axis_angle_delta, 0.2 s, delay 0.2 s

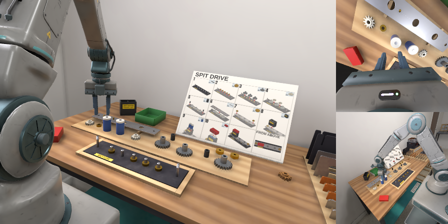R 495 219 948, 0 -1 -100, 57 -82 1, 33. Base. Camera -69 -311 1220, 87 38 -32, 43 -90 9

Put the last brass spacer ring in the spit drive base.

position: 4.2 5.4 -2.2; rotation: 0.01 0.00 1.00 14.1
